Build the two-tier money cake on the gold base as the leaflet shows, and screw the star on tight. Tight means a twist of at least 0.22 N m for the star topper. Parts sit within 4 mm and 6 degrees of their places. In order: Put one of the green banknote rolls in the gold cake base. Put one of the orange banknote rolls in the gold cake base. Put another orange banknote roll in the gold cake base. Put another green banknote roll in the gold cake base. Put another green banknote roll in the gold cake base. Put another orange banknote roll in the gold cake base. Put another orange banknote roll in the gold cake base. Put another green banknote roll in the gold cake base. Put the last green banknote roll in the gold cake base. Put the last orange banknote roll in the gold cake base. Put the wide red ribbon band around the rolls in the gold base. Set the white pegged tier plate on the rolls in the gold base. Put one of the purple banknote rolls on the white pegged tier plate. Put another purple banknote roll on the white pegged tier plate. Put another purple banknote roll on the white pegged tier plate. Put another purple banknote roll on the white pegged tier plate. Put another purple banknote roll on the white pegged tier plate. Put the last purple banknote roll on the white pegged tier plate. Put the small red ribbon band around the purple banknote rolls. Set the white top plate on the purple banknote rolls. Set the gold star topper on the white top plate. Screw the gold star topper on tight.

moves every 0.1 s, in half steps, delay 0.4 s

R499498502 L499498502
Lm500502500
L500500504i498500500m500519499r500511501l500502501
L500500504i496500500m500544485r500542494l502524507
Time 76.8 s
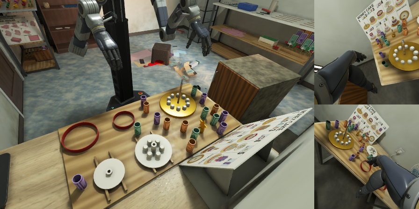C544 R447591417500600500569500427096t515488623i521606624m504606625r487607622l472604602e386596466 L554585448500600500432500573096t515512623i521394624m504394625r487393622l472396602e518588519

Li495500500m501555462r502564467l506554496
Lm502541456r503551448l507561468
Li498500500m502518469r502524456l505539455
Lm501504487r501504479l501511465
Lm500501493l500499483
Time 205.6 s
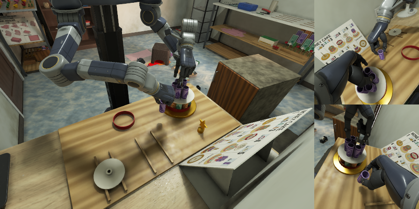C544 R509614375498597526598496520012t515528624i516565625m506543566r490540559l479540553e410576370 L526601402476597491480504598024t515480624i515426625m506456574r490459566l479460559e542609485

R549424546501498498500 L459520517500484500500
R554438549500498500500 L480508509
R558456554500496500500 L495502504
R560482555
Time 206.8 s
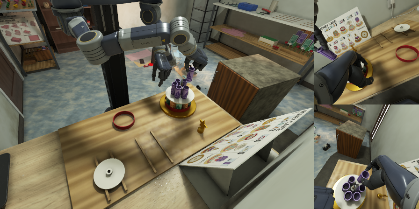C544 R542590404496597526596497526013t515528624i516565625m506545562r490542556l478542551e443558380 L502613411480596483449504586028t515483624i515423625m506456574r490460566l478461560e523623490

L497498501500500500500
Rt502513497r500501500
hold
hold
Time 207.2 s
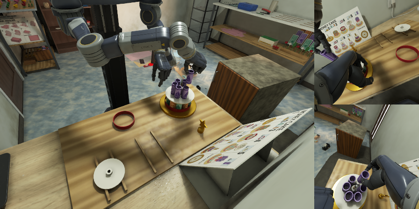C544 R542592404497597526596496526013t515528624i516565625m506545562r490542556l478542551e443560380 L501613411480596483448504585028t515483624i515423625m506456574r490460566l478461560e523623490

R497506501 L507494507
R497514501 L519488514
R497530501 L537478525
R497544501 L550468533e528488515
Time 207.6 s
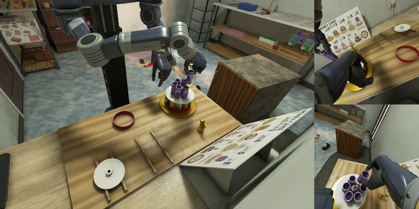C544 R542592404497597526596496526012t515528624i516565625m506545562r490543556l478542551e443560380 L501613411480596483448504585028t515483624i515423625m506456574r490460566l478461560e523623489

R499552502 L562462540e536482517
R499552502 L568458542e535480519
R497544501 L564460541e533478518
R497534501t501509498i501491498 L555464536e538474523
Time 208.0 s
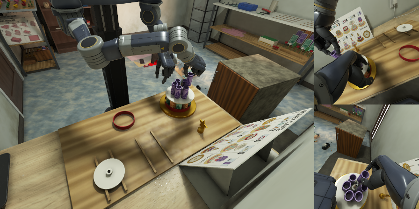C544 R542597404497597526596496526012t516528624i516565625m506545562r490543556l478542551e443562380 L507610415480596483448504585028t515483624i515423625m506456574r490460566l478461560e524622491

R497522501t500503499i500497499 L540474527e535474524
R496514502t500499500i500501500 L525482517e525480520
Rt500498500i500502500 L511492509e514488511
Rt500497500i500503500 Le502496504
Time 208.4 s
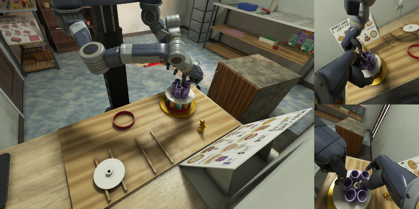C544 R542608404497597526596496526012t515528624i516565625m506545562r490543556l478542551e442568380 L522601424480596483448505585028t515483624i515423625m506456574r490460566l478461560e531618496

hold
hold
R497498501t500499500i500501500m500499504r500498503l500499501 L497498501
R497496501t500499500
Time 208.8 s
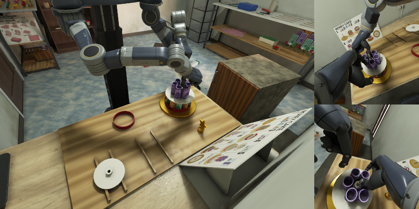C544 R542611404497597526596496526016t515526624i515568625m506545562r490543556l478542551e442570380 L527598427480596483448504585028t515483624i515423625m506456574r490460566l478461560e536614500

R497486501r500500502l500499501
R497474501r500500501l501500501
R497452501m500500502r500500502l501499503
R495438501m500499505r500498503l501499504e503462495
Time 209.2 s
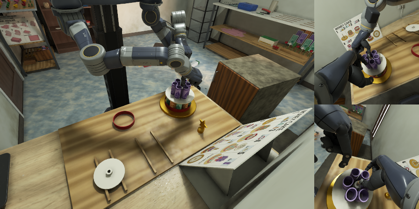C544 R542610404497597526596496526018t515524624i515570625m506544564r490541558l478541551e442570380 L527598427480596483448504585028t515483624i515423625m506456574r490460566l478461560e536614500

R483442497502504501500i500501500m500500506r500498503l500499502
R465458488502512501500t500499500m500500505r500499503l500500502
R442486476504522500500l500500502
R424512468506528501500m500500502r500500502
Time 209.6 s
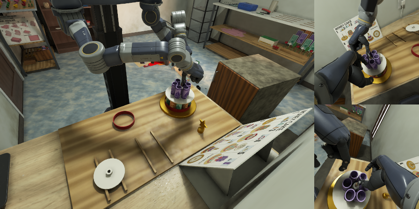C544 R542603404497597526596496526019t515524624i515570625m506544567r490541560l478540554e442567380 L527598427480596483448504585028t515483624i515423625m506456574r490460566l478461560e536614500

R411530462506532501500r500500502l500500502e396522463
R407536464507534500500e385522470
R406538466507536500500l500500502e383524480
R404538465507536500500r500501501l501500501e388526492
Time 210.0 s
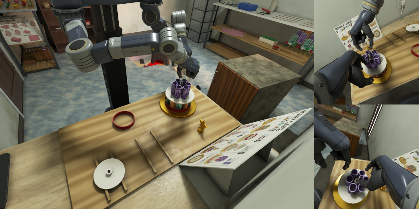C544 R533597400500596528599496514020t515523624i515571625m506544573r490539563l478540557e434563375 L527598427480596483448504585028t515483624i515423625m506456574r490460566l478461560e536614500

R405538463505534499500e389526502
R405538463505534499500l501499501e389526512
R407538464507534500500e393528521
R407536464505534499500e396528532
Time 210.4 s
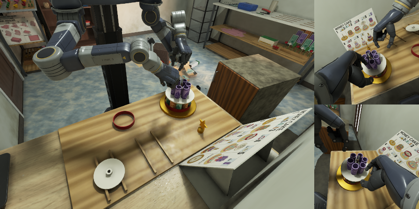C544 R514605392508594532599496487020t515523624i515571625m506543574r490539565l478540559e410568368 L527598427480596483448504585028t515483624i515423625m506456574r490460566l478461560e536614500

R407538464505536499500e400528542
R406538466505536499500
R406538466505534499500
R407538464504534498500e412530571
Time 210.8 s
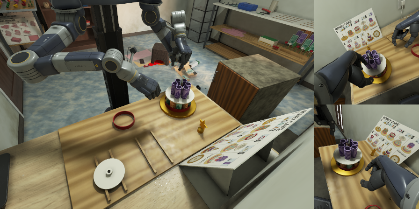C544 R494613384518593533592496462020t515523624i515571625m506544574r490540566l479539560e385574370 L527598427480596483448504585028t515483624i515423625m506456574r490460566l478461560e536615500

R407538464505534496500e420526578
R408538467505534496500e428524583
R412536467504534498500e440520583
R420532470502530497500e453516577
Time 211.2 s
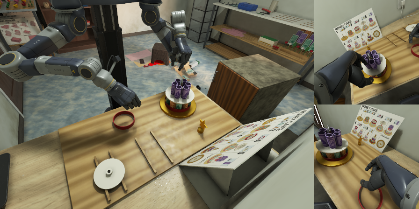C544 R474622375529591530578496438020t515523624i515571625m506544574r490540566l479539560e362581382 L527598427480596483448504585028t515483624i515423625m506456574r490460566l478461560e536614500

R441524478501522498500
R462516486501514498500
R483506494500508500500
R494502499
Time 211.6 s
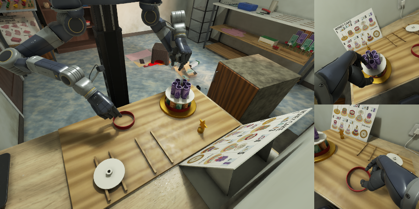C544 R455630367539589524560496420020t515523624i515571625m506544574r490540566l479539560e346587400 L527598427480596483448504585028t515483624i515423625m506456574r490460566l478461560e536614500

hold
hold
hold
hold
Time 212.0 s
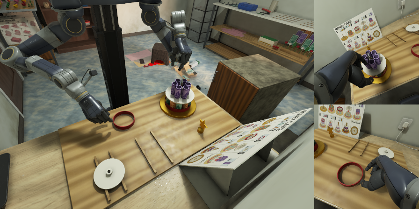C544 R448633364542588521551496414020t515523624i515571625m506544574r490540566l479539560e341589409 L527598427480596483448504585028t515483624i515423625m506456574r490460566l478461560e536614500

hold
L502500501
hold
L501500503
L501500503
hold
L497500501
R501498503 L488504493e505494503
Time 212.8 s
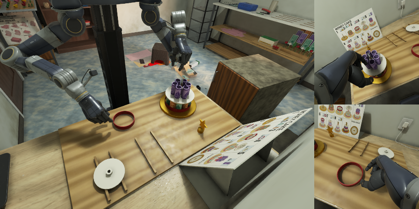C544 R448633364542588521552496414020t515523624i515571625m506544574r490540566l479539560e341589409 L527598427480596483448504585028t515483624i515423625m506456574r490460566l478461560e536614500

L476512481499500502500t501499500e508492502
L456522464497500505500i500501500e497504489
L438530448496500507500t500499500i500500501e483514471
L429534440495500509500t500495500i500504500m500500499l500500499e476518462
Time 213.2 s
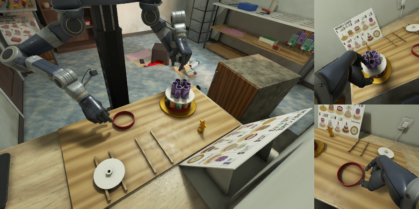C544 R448633364542588521552496414020t515523624i515571625m506544574r490540566l479539560e341589409 L527599426480596483448504585028t515483624i515423625m506456574r490460566l478461560e536615500

L424536437495500509500t500498500i500503500m500501500e473520460
L423538434495500509500t500496500i500505499e473518460
L425538435493500507500t500501500i500501500l501500500e474514463
L425540438493500507500t500496499i500505499m500500499r500500499l501500500e474512466
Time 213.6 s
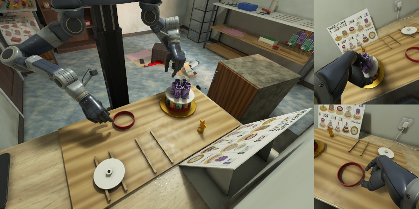C544 R448633364542588521552496414020t515523624i515571625m506544574r490540566l479539560e341589409 L516604417476595481448504585027t515482624i515423626m506456574r490460566l478461560e536615498

L427542439493500507500t500501500i500500501m500499500r500500501e473512467
L432550439493500507500t500496500i500504500m500499499r500500499e471512475
L434558443495500509500t500500501i500499500m500500501r500500501e469514481
L438560448495500509500e472512485
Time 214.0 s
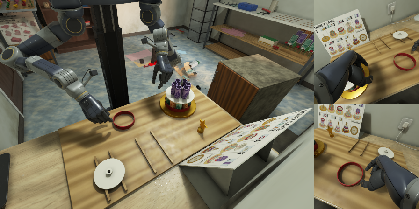C544 R448633364542588521552496414020t515523624i515571625m506544574r490540566l479539560e341589409 L499613402470593478448504585022t515479624i515427625m506457574r490460566l479461559e530618488

L445558452495500509500i500499500
L461546464
L476530478496500502500
L489512491
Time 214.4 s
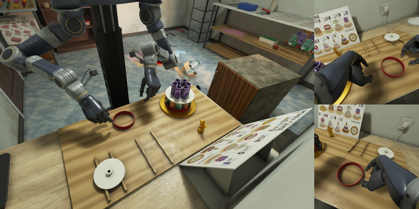C544 R448633364542588521552496414020t515523624i515571625m506544574r490540566l479539560e341589409 L484624389465590475448503586019t515477624i515429625m507457574r490460566l479461559e524621482

hold
hold
hold
hold
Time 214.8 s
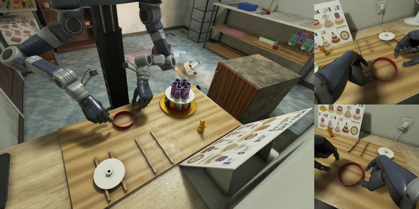C544 R448633364542588521552496414020t515523624i515571625m506544574r490540566l479539560e341589409 L476633381462589473449504586020t515478625i515428625m507457574r490460566l479461559e520622479

hold
hold
R502498504
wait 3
R500504500 L503504499
R501512498 L502512497
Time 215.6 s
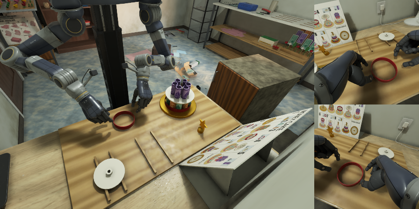C544 R448633364542588521552496414020t515523624i515571625m506544574r490540566l479539560e341589409 L476633381462588473448504586020t515478625i515429625m507457574r490460566l479461559e520622479

R505522496 L501524494
R506532494 L501532494
R505534499 L499534495
R506532501500500500500 L496532495e496504507
R509524505 L493522496
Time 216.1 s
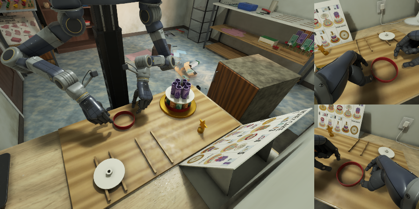C544 R448635364542588521552496414020t515523624i515571625m506544574r490540566l479539560e341590409 L476635380462588473448504586020t515478625i515429625m507457574r490460566l479461559e520623479

R511514509 L492512498
R509504508 L492506498
R506498506500500500500 L494498499
R504486505 L496486500
